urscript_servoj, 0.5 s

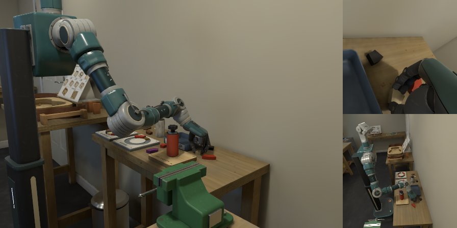R joints 6 35 -14 95 -2 -82 76, 488 -386 19, 0 -4 -100, 50 -87 3, 19, tips 15 29 125, 24 62 125, 6 63 125, -10 40 61, -21 39 55. Torso joints 876. Camera -436 -1062 432, 72 66 -22, 68 -74 1
servoj([0.1004, 0.6193, -0.2408, 1.6530, -0.0396, -1.4317, 1.3291])
rq_move(205)
set_thumb([0.015, 0.029, 0.125])
set_index([0.024, 0.062, 0.125])
set_middle([0.006, 0.063, 0.125])
set_ring([-0.010, 0.040, 0.061])
set_little([-0.021, 0.039, 0.055])
set_torso([0.876])

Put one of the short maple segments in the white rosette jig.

servoj([0.1029, 0.6269, -0.2317, 1.6799, -0.0294, -1.4584, 1.3184])
rq_move(244)
set_thumb([0.016, 0.040, 0.122])
set_index([0.023, 0.056, 0.124])
set_middle([0.006, 0.058, 0.123])
set_ring([-0.010, 0.042, 0.056])
set_little([-0.021, 0.041, 0.052])
